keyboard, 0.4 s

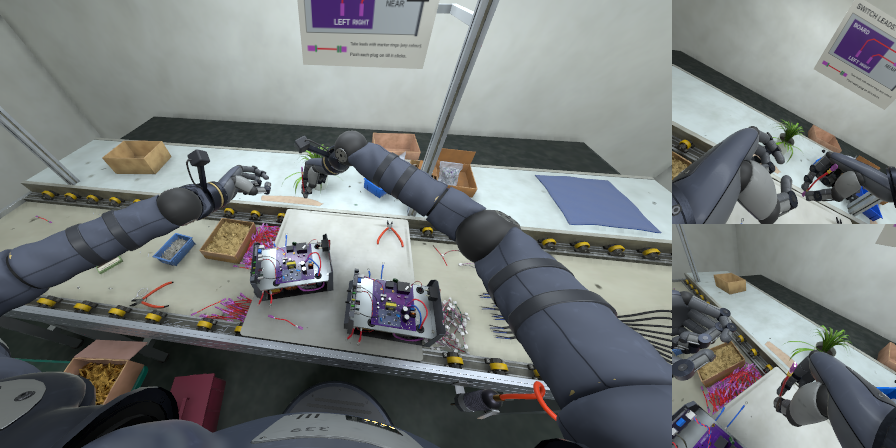R -90 433 504, -39 90 -18, -33 4 94, 0, tips 14 39 124, 17 55 125, 7 45 63, -10 43 56, -22 42 51. L -174 374 476, 83 44 35, 39 0 -92, 8, tips 18 -30 107, 18 -63 108, 6 -44 74, -9 -40 66, -21 -39 60. Base. Head 6 49. Camera 744, 0 75 66, 100 0 0

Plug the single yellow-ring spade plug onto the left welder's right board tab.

B 71 1 1.7
